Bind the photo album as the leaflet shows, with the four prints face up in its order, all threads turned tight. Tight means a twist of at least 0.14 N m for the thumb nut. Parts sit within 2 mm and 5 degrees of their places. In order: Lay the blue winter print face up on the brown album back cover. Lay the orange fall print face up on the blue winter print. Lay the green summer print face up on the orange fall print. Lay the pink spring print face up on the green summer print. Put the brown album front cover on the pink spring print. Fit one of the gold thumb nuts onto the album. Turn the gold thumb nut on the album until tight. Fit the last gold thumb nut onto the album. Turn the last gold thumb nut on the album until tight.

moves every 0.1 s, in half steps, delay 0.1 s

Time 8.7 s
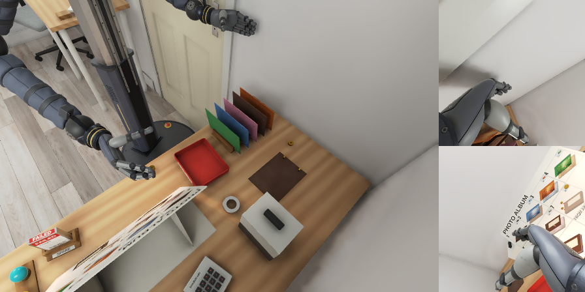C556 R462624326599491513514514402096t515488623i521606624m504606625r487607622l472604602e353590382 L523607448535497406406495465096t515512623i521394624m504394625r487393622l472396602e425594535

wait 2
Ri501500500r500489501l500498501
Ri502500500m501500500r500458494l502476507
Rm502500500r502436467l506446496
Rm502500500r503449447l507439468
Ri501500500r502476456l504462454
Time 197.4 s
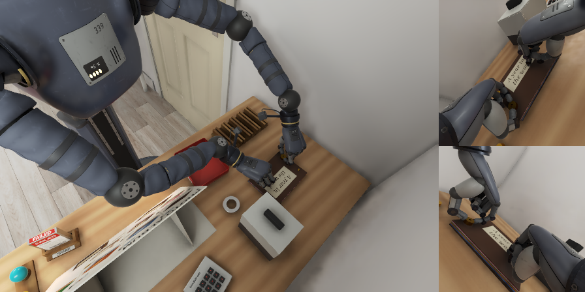C556 R552682334548585479577448464000t521544580i517551625m506544575r490540566l478539560e451630302 L570684360501600500475500597008t517469606i518437608m506455563r490457556l478459551e524604442

L502508498500578502500
L502508498500580502500
L502508498502584502500
L502508498502574502500t503483491i503519489
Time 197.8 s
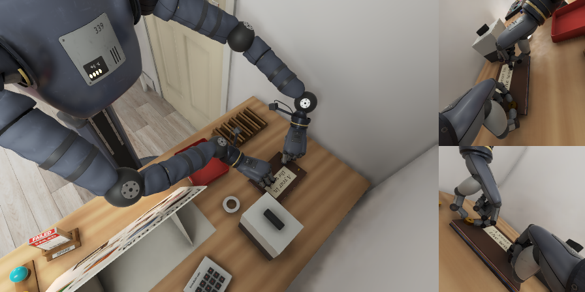C556 R551682334548585479577448464000t521544580i517551625m506544575r490540566l478539560e451630302 L570684359501600500530500595008t517469606i518437608m506455563r490457556l478459551e525607428

L502508500500540502500
hold
L500508502
L500508502502502500500
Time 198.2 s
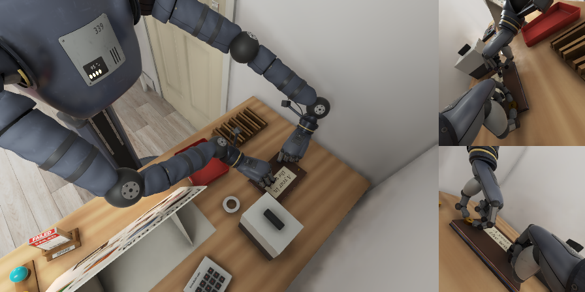C556 R552682334548585479577448464000t521544580i517551625m506544575r490540566l478539560e451630302 L570684359500600499559500580008t518469606i519437608m506455563r490457556l478459551e527606414

hold
hold
L502508502502498502500t502489495i501512494
Lt500498499i500502499
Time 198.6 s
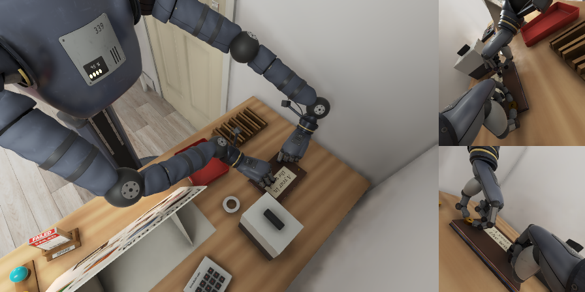C556 R552682334548585479577448464000t521544580i517551625m506544575r490540566l478539560e451630302 L570684359501600500560500580008t517469607i519438608m506455563r490457556l478459551e527606414

L502508502502492502500t500501500i500499500
L502508500500482502500t500503500i500497500
L502508500500462500500t500505502i500496500
L504508500500442500500t500506501i499494500m500500502r500501501l500501501
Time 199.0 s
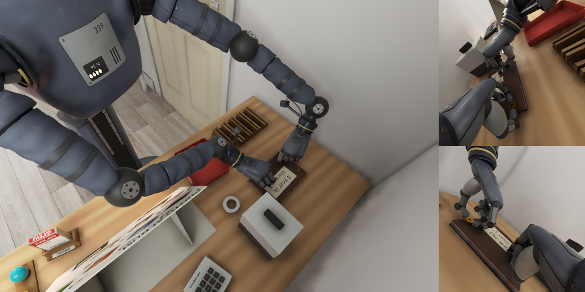C556 R552682334548585479577448464000t521544580i517551625m506544575r490540566l478539560e451630302 L570684359500600500554500584009t517470606i519436608m506455563r490457556l478459551e526607417

L506504503500428500500t500504500i499496500m500501506r500501502l501502503e489502591
L506504501500418500500r500502506l501502505
L502504500500422502500t500500499i499500499m500500506r500501504
L502502498498432502500m500500506r500501507
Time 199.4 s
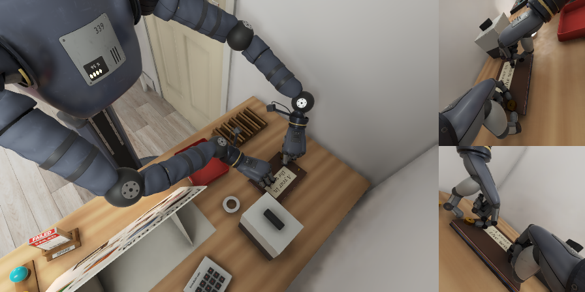C556 R551682334548585479577448464000t521544580i517551625m506544575r490540566l478539560e451630302 L570684360501600501506499600017t517476607i518431608m506456568r490458558l479461554e524607435

L504504498500438500500r500501505l500500502
L502504498500442500500r500501503e494498523
L500504496498440502500m500500501r500500502l500500502e478524520
L502504498500438502500e465550512
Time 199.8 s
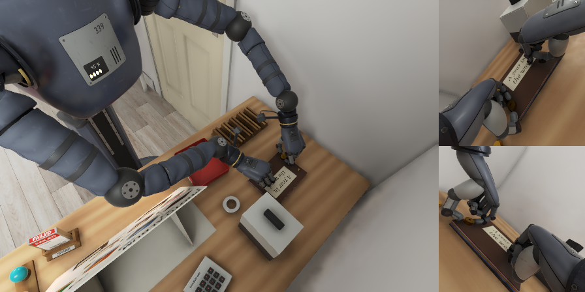C556 R552682334548585479577448464000t521544580i517551625m506544575r490540566l478539560e451630302 L569684360500600501460500592017t517475606i517431607m506456573r490460565l478461557e522605444

L506504499500436500500l501500502e456566500
Ri501496498 L506504501502426500500e451572485
L506506501502410500500
L506504499502398498500
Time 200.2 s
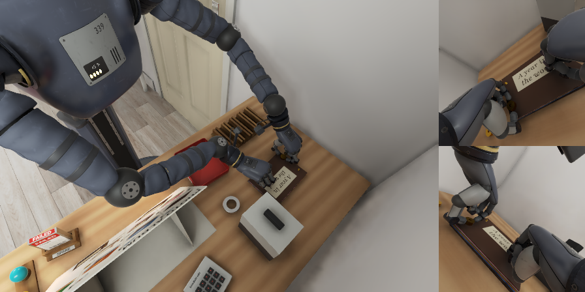C556 R552682334548585479577448464000t521544580i517551625m506544575r490540566l478539560e451630302 L569684360499600500422500562017t517475606i517431607m506456574r490459566l479461559e513618444

L504504498502394498500
Ri500496498 L502506498502392500500e481542410
L502506498502392500500
L502504496502412500500
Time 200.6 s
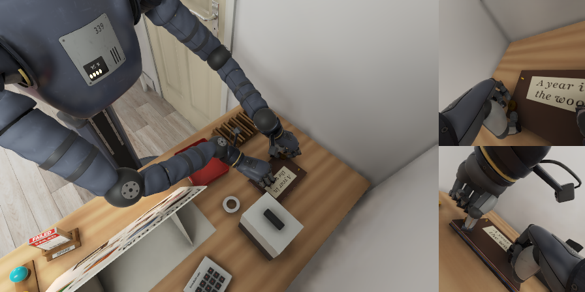C556 R551682334548585479577448464000t521544580i517551625m506544575r490540566l478539560e451630302 L569684360500600499402500479017t517475606i517431607m506456574r490459566l479461559e506631424

L500504496502454502500
hold
Ri500497498
hold
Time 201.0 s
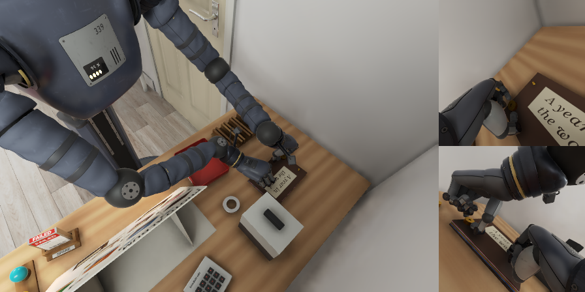C556 R551682334548585479577448464000t521544580i517551625m506544575r490540566l478539560e451630302 L569684360500600499413500451017t517475606i517431607m506456574r490459566l479461559e506632418

Lt501495500i500505500
L504506496502502500500
hold
L504504498500504500500t500498500i500505500
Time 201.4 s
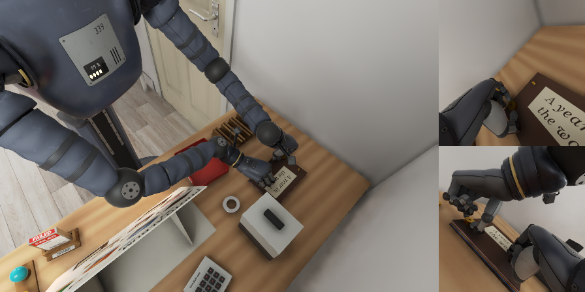C556 R551682334548585479577448464000t521544580i517551625m506544575r490540566l478539560e451630302 L569684360500600500413500452012t517472606i517435607m506456574r490459566l479461559e506632418

Li501505500
L504504498500502502500t500498500i500499500
L504504498500504502500t500499498i501503498
Lt501489495i502512494m500500498r500500497l500500498
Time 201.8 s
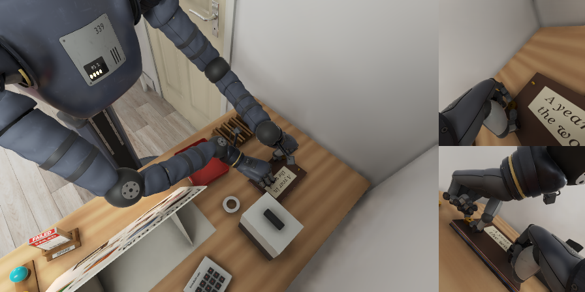C556 R551682334548585479577448464000t521544580i517551625m506544575r490540566l478539560e451630302 L569684360500600500412500453009t517470607i518437608m506456574r490459566l479461559e506632418

L504504498500512500500t502482490i504520488m500500497
L504504498500526500500t502479489i504521487m500500497r500500497l501500497
L504506498500546500500t503478488i505522486m500500497r500500497
L506506499500572500500m500500497r500500497l501499498e513478572
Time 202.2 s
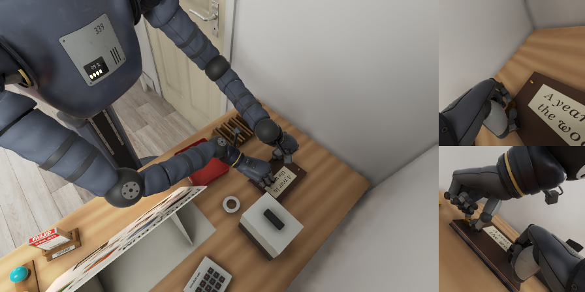C556 R551682334548585479577448464000t521544580i517551625m506544575r490540566l478539560e451630302 L569684360500600500406500467007t517469606i518437608m506456571r490460563l479461557e506631424

Ri501496498 L506506499502590500500m500500497r500500497l500500498
L506506499500596502500i505523485m500500497r500500497l500500498
L504506496500596502500m500500497l500500498
L504506496500594500500m500500497r500499497l500499498
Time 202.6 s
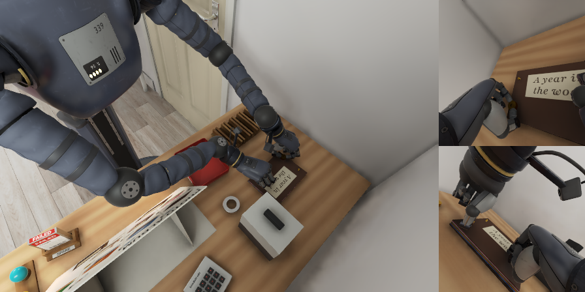C556 R551682334548585479577448464000t521544580i517551625m506544575r490540566l478539560e451630302 L569684360500600500403500523007t518469606i518437608m506456568r490460560l479461554e509625437

L502508496500588502500
L502508496500578502500m500499498r500499498l500499498
L502508496500570502500
L502508496500566502500e531464491
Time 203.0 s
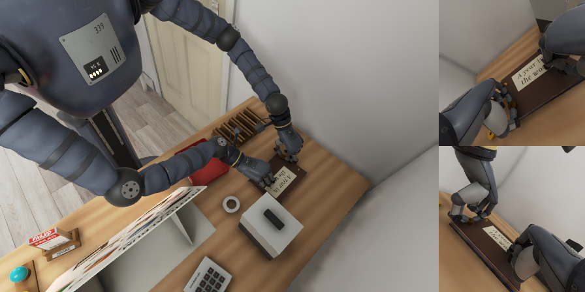C556 R551682334548585479577448464000t521544580i517551625m506544575r490540566l478539560e451630302 L570684360500600500441500581007t518469606i518437608m506456564r490459557l478459552e517613444

L502508496500566500500m500499499r500499499l500499499e524476482
Ri500496498 L502506496500566500500
L500506496500570502500
L498506496500580502500
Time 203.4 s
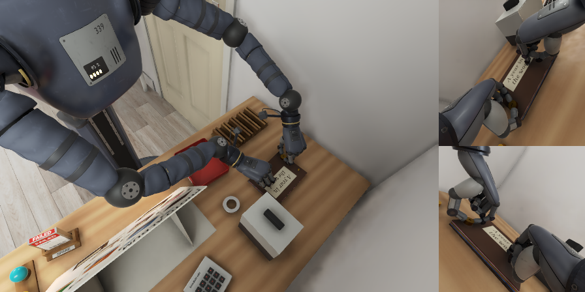C556 R551682334548585479577448464000t521544580i517551625m506544575r490540566l478539560e451630302 L570684360501600500480500598008t521469606i518437608m506455563r490458556l478459551e521610441

L498506498502586502500
Ri500497498 L498506498502588502500
L498508498502584502500
L498506500502556502500t496479487i505523484r499499499
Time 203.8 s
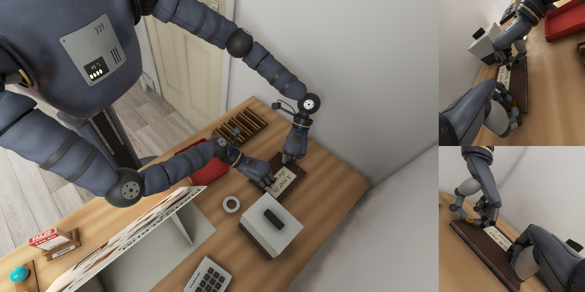C556 R552682334548585479577448464000t521544580i517551625m506544575r490540566l478539560e451630302 L570684359501600500539500592007t523468606i518437608m506455563r490458556l478458551e524610424

hold
hold
hold
Lt497488494i503514492
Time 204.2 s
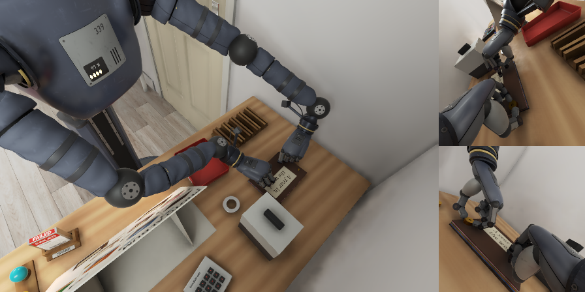C556 R551682334548585479577448464000t521544580i517551625m506544575r490540566l478539560e451630302 L570684359500600500559500581007t524468607i518438609m506455563r490457556l478458550e526608413

L498508502502500502500t500499499i500502499
Lt500502500i500499500
L500508502500498500500t501503500i500497500
L502508502500492500500t500504501i499496500
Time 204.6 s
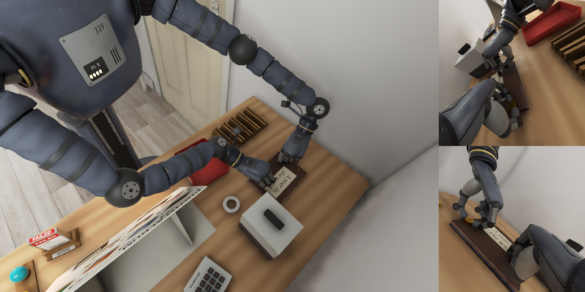C556 R551682334548585479577448464000t521544580i517551625m506544575r490540566l478539560e451630302 L570684359500600500559500581008t523469606i518437608m506455563r490457556l478458550e526608414

L504506500502484502500t498506501i499494500m500501502r500501502l500501501
L504504498502464502500t496504500i499495499m500502506r500502504l500501503
L504504498500444500500t496502499i500498499m500502507r500502507l501502506e488510581
L506502503500434500500t496500499m500501507l501500504
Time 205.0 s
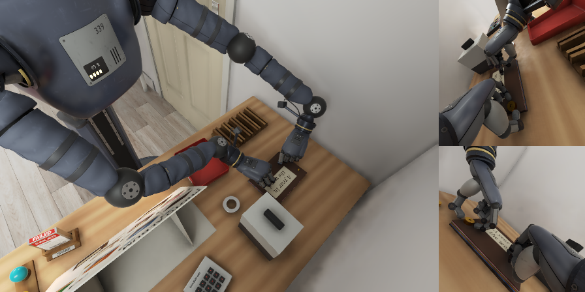C556 R552682334548585479577448464000t521544580i517551625m506544575r490540566l478539560e451630302 L569685359500600500546500589017t522475607i517431608m506456565r490458557l478459552e525610420

L504502500500432500500m500500505l501500502
L504504498500432500500m500500504r500500502l500500502
L504504498498438500500t499500500r500500502
L504504498498460502500
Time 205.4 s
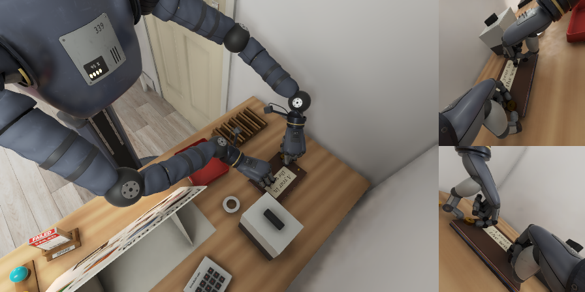C556 R551682334548585479577448464000t521544580i517551625m506544575r490540566l478539560e451630302 L570684360500600501498499600016t518475606i517431608m506457573r490459563l478460556e521611437

Lr500500502l500500502
L504504498
Ll501500501
Lt500496500i500504500l501501501
